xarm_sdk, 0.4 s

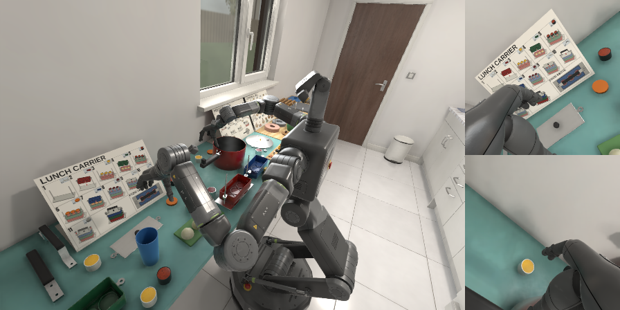R 560 -18 177, -1 0 -100, 100 4 -1, 96, tips 15 -12 123, 24 106 124, 6 106 125, -10 40 66, -22 39 59. L 380 490 242, 0 0 -100, -100 0 0, 96, tips 15 12 123, 21 -106 124, 4 -106 125, -13 -107 122, -28 -104 102. Base. Camera -120 857 764, 43 -74 -51, -83 -55 9
right.set_servo_cartesian([560.5, -18.0, 177.4, -179.6, 0.2, 92.4])
right.set_gripper_position(850)
right.move_thumb(14.9, -11.9, 122.8)
right.move_index(23.8, 105.9, 124.3)
right.move_middle(6.4, 106.5, 125.4)
right.move_ring(-10.1, 39.8, 65.9)
right.move_little(-21.6, 38.7, 59.4)
left.set_servo_cartesian([380.3, 490.1, 241.9, 180.0, -0.1, -90.1])
left.set_gripper_position(850)
left.move_thumb(15.0, 12.0, 123.1)
left.move_index(21.1, -105.7, 124.2)
left.move_middle(4.0, -106.2, 125.3)
left.move_ring(-12.5, -106.9, 121.5)
left.move_little(-28.1, -104.4, 102.2)
base.move(0.0, 0.0, 0.0)

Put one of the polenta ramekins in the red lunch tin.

right.set_servo_cartesian([626.2, -23.6, 137.5, -180.0, 0.2, 92.3])
right.move_thumb(15.0, -11.9, 122.8)
right.move_index(23.8, 106.1, 124.3)
right.move_middle(5.9, 106.5, 125.3)
right.move_ring(-10.3, 40.1, 65.4)
right.move_little(-21.3, 38.6, 59.4)
left.set_servo_cartesian([380.2, 490.1, 241.9, 180.0, -0.1, -90.1])
base.move(0.1, 0.1, 0.0)
